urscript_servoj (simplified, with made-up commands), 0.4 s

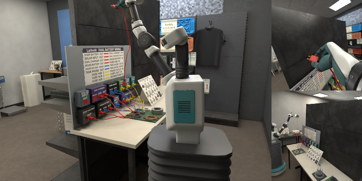R joints 141 13 24 -36 -71 52, 476 -496 1739, 89 -20 -42, 5 -87 50, 10, tips 17 28 124, 17 63 125, 7 45 63, -10 43 56, -22 41 51. Torso joints 334. Base. Camera 19 961 1453, 21 -95 -21, -98 -21 -2
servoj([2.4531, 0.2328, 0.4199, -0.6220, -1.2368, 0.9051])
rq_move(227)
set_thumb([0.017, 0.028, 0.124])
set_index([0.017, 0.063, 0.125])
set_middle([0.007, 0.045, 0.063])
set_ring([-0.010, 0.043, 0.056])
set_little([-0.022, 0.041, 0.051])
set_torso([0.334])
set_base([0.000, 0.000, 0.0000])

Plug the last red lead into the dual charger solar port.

servoj([2.4538, 0.2324, 0.4187, -0.6225, -1.2368, 0.9049])
rq_move(255)
set_thumb([0.020, 0.058, 0.113])
set_index([0.020, 0.034, 0.112])
set_ring([-0.011, 0.042, 0.056])
set_little([-0.021, 0.041, 0.051])
